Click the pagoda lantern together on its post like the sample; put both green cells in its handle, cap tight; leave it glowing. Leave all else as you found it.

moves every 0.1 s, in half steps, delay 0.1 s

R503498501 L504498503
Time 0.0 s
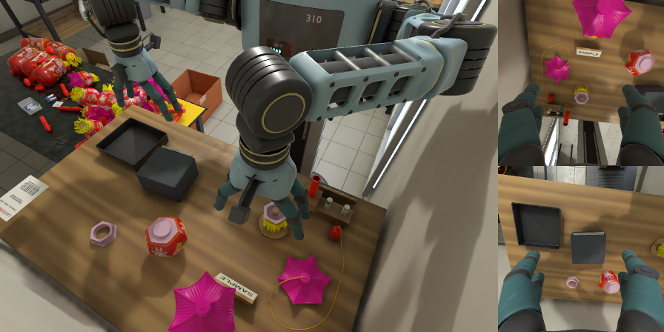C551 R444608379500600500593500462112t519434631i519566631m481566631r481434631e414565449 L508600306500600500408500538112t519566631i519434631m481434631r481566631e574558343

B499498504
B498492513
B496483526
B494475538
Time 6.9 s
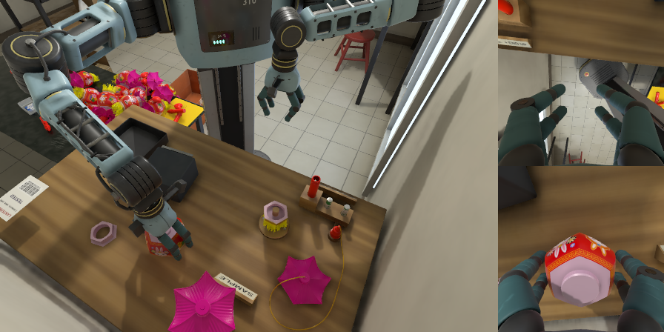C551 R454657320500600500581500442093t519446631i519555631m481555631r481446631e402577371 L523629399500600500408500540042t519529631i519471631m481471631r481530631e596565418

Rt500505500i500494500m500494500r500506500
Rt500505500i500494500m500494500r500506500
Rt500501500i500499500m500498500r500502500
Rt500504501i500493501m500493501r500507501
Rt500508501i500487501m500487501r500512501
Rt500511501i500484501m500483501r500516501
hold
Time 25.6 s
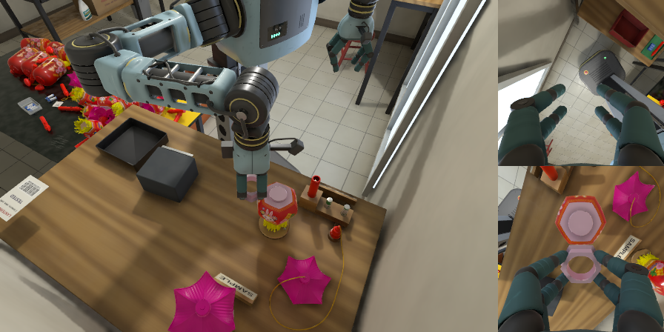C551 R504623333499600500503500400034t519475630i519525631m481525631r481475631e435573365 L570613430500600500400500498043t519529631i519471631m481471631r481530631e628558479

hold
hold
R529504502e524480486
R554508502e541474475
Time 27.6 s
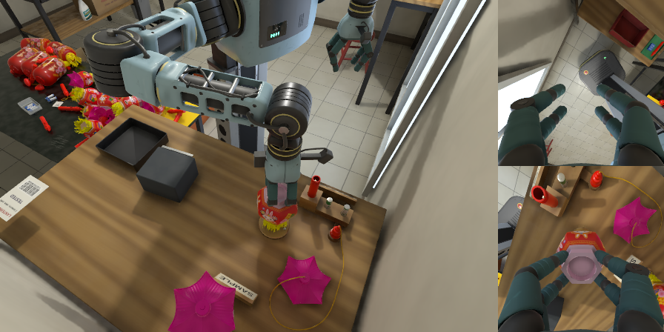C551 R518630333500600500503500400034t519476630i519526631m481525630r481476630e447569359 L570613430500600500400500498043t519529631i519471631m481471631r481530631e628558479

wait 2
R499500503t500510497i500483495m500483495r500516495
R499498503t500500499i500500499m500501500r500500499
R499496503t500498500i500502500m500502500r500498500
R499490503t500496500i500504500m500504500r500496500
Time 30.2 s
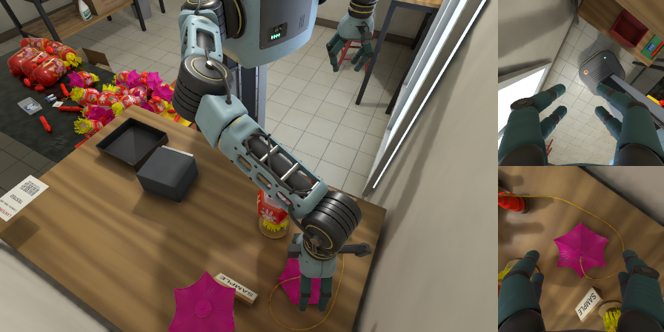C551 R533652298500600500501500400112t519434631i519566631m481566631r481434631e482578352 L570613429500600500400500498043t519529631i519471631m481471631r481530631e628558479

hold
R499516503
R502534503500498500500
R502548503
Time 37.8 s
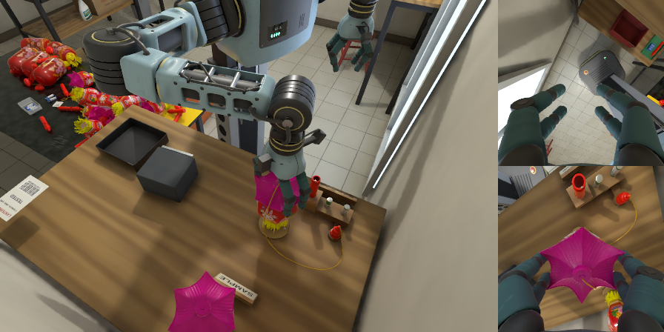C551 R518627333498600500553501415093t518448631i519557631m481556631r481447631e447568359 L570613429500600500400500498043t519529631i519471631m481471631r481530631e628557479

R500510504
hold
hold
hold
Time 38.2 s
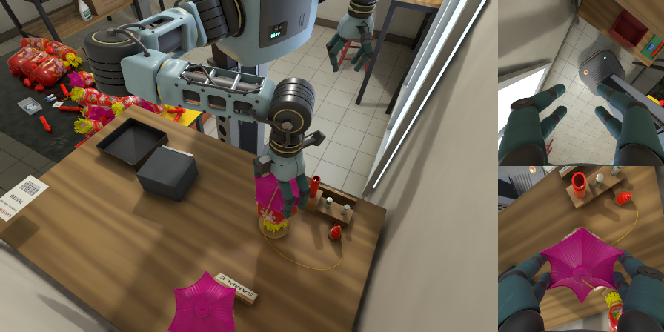C551 R518628334498600500553501415093t518448631i519557631m481556631r481447631e447569359 L570613430500600500400500498043t519529631i519471631m481471631r481530631e628557479

hold
R499496503t500511501i500483502m500483502r500516501 L511498475500484500500
Rt500504501i500494501m500494501r500505501 L523498446500466500500
R500494500t500499500i500501500m500501500r500499500 L536496416500446500500
R500490500t500497500i500503500m500503500r500497500 L541496397499436498500
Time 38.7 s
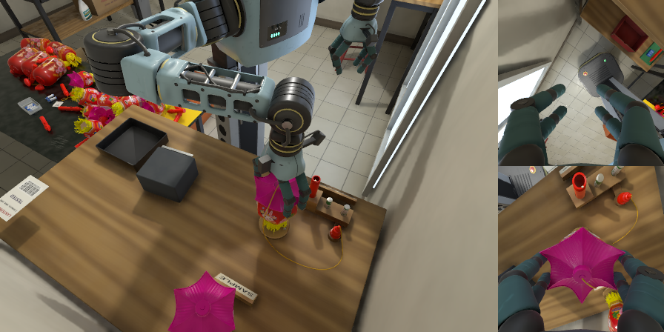C551 R518628334498600500553501415096t518446631i519558631m481557631r481446631e447569359 L572613423499600501401500484043t519529631i519471631m481471631r481530631e627557476

R499466503t500495500i500505500m500505500r500495500 L545496388499430498500
R501438506t500486500i500508500m500509500r500487500 L547496387499428498500
R501416513t500488500i500506500m500507500r500490500 L545494395497432499500
R501414518t501494500i500503500m500504500 L537496411497442499500
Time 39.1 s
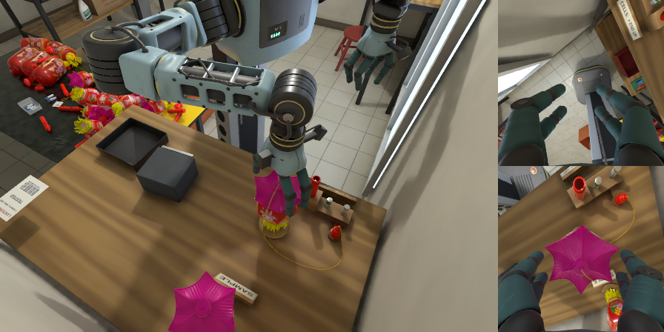C551 R518623334498600500553501415112t518436631i519565631m481564631r481437631e447568359 L578612408500600501411500454043t519529631i519471631m481471631r481530631e625557470

R500434516r500499500 L526496440497460499500
hold
Rt500501500 L507498487
Le495492498
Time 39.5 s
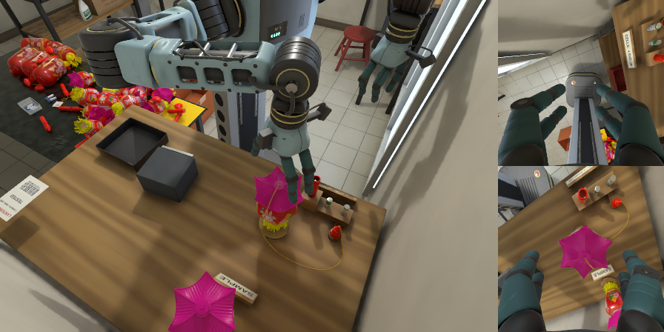C551 R518613335498600500553501415112t519434631i519566631m481566631r481434631e447566360 L583612398500600501424500436043t519529631i519471631m481471631r481530631e622557464

Re503492501
hold
hold
hold
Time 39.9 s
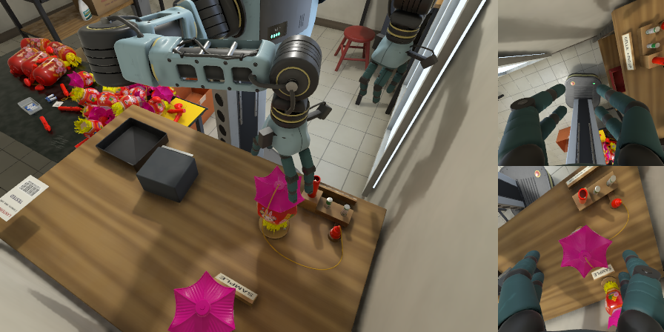C551 R518613335498600500553501415112t519434631i519566631m481566631r481434631e447565360 L583612398500600500424500435043t519529631i519471631m481471631r481530631e621556464

hold
B500500499
B500497492
B499491477
R498500501499500498500 B497485461
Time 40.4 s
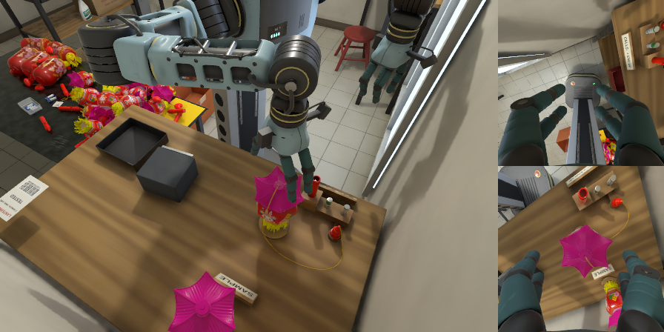C551 R516613335498600500551501414112t519434631i519566631m481566631r481434631e442565361 L582612396499600500423500437043t519529631i519471631m481471631r481530631e620556460

B496480447
B496476437
B495474430
R499498503 B495473428
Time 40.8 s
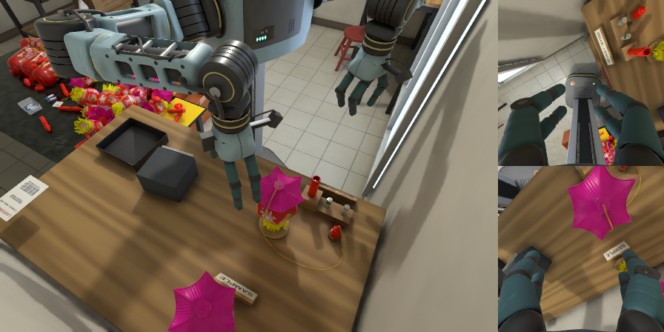C551 R485613331499600500537500407112t519434631i519566631m481566631r481434631e415565370 L560612381500600500413500450043t519529631i519471631m481471631r481530631e607556436

B495474431
B496477438
B496481448
B498485461
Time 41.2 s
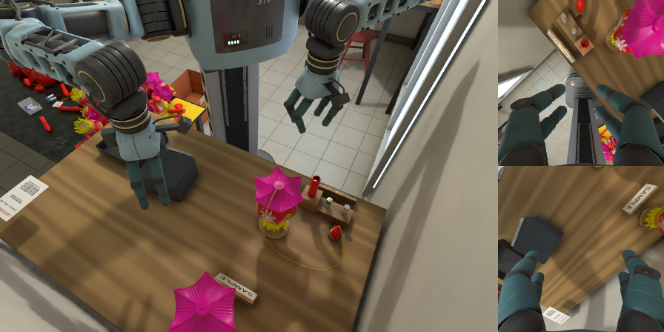C551 R448613334499600500518500402112t519434631i519566631m481566631r481434631e389565385 L531612368500600500405500468043t519529631i519471631m481471631r481530631e590556414

B499491476
hold
hold
hold
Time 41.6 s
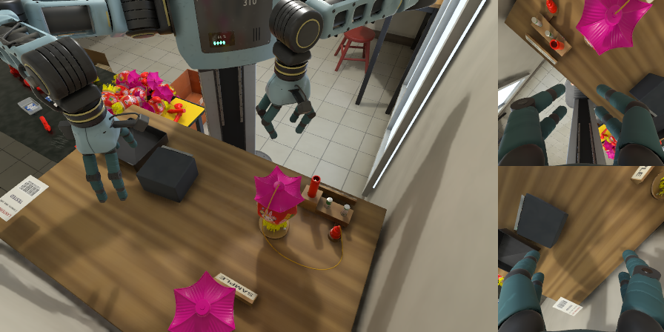C551 R437613336499600500512500401112t519434631i519566631m481566631r481434631e383565389 L522612365500600500404500474043t519529631i519471631m481471631r481530631e585556409

hold
hold
hold
hold
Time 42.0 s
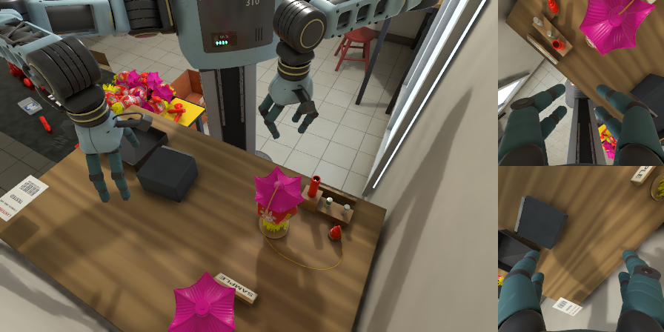C551 R438613336498600500512500401112t519434631i519566631m481566631r481434631e383565389 L523612365500600500404500473043t519529631i519471631m481471631r481530631e586556409

hold
R527498515503496480500t500503500i500496500m500496500r500504500 L521510493500520500500
R550498525505492460500t500512500i500487500m500488500r500512500 L536522482500542500500
R572498535506490442500t500512500m500488500 L552534471500560500500
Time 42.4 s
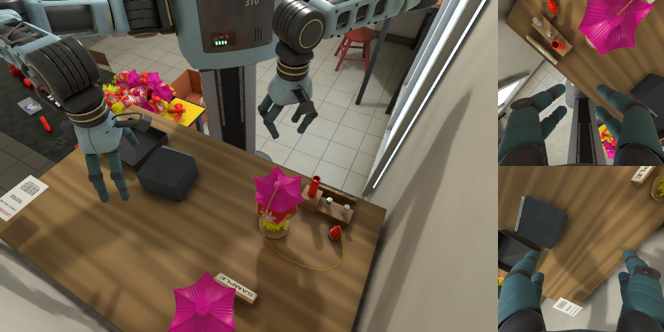C551 R440613337503600501513500401112t519436631i519564631m481564631r481436631e382566389 L524612365500600500402500478043t519529631i519471631m481471631r481530631e586557409

R584496540510488431500t500511500i500488500m500489500r500511500 L561538466500570500500
R592496543511488425500t500511500i500488500m500489500r500510500 L566542463498574501500
R595496543515486423500t500511500i500488500m500489500r500511500 L568542462498578501500
R596498545516486422500t500511500i500488500m500489500r500511500 L568542462498578501500
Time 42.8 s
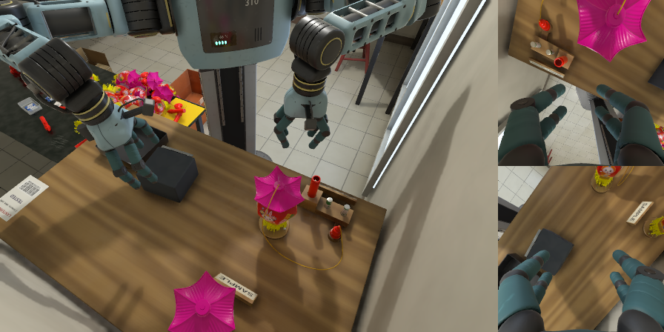C551 R453613343537593507519500402081t519452631i519549631m481550632r481450632e378571393 L533618359500600501401500514043t519529631i519471631m481471631r481530631e590563410

R598498544516486422500t500511500i500488500m500489500r500510500 L568542462499578498500
R598500544519488423500t500511500i500488500m500489500r500511500 L568544462499578498500
R597500542519488423500t500510500i500489500m500489500r500511500 L568544462497578499500
R597500542522488424500t500505500i500495500m500495500r500510500e511524483 L566544463498580501500
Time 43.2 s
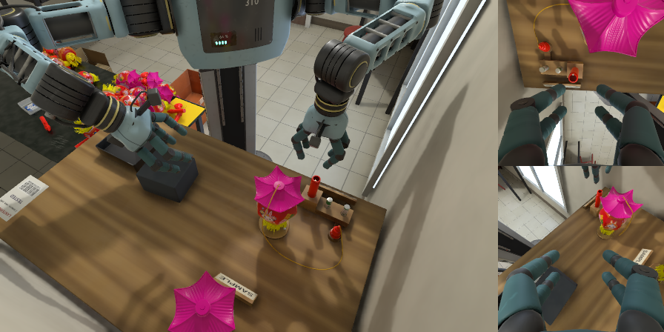C551 R469612350569570520527501404053t519466631i519535631m481537632r481462632e377575394 L543625353500600501415500553043t519529631i519471631m481471631r481530631e593568411

R596500541522488424500t500503500i500496500m500495500r500505500e517524472 L566542463498578501500
R588502538521490431500t500502499i500497499m500497499r500502499e523534467 L561538466500570500500e503518501
R578502534519492439500t500507498i500490498m500490498r500508498e525560470 L554534470499562498500
R572504531518492446500t500501500i500499500m500498500r500501500e527590474 L547530474499556498500
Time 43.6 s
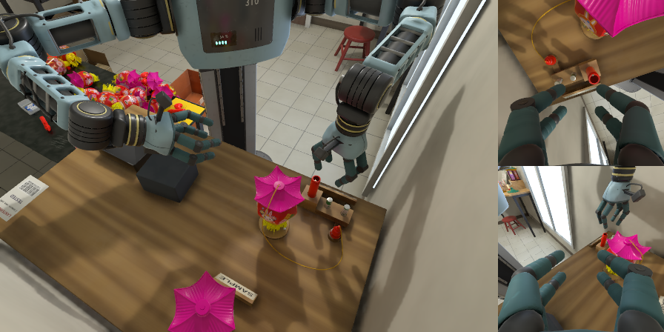C551 R483612357587537532534500406043t519471631i519530631m481531631r481469631e380580390 L553632347499600501443499582043t519529631i519471631m481471631r481530631e594572412

R570502532519492448500e534616479 L551530472497560499500
R568502531521492447500t500497501e541628487 L556536469498566501500
R552502524516496459500m500501500r500499500e535606497 L559538467498568501500
R531500515510498474500 L556534469500566500500
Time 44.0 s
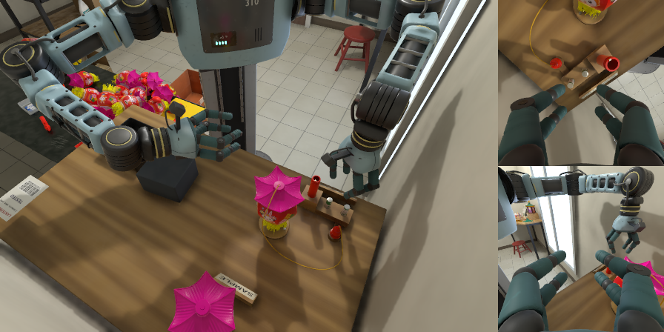C551 R494612362592509539539500408041t519471631i519529631m481529631r481471631e385597387 L561637342500600500473500596043t519529631i519471631m481470631r481530631e594574411

L541524479499548498500
hold
hold
L503502501500504500500
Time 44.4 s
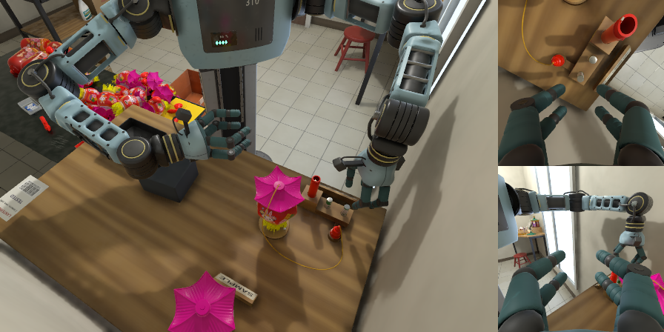C551 R497612362592500540540500408042t519471631i519529631m481529631r481471631e387601388 L567641339500600500497500600043t519529631i519471631m481471631r481530631e593576410

hold
hold
hold
L499516503t500495500i500505500m500505500r500495500
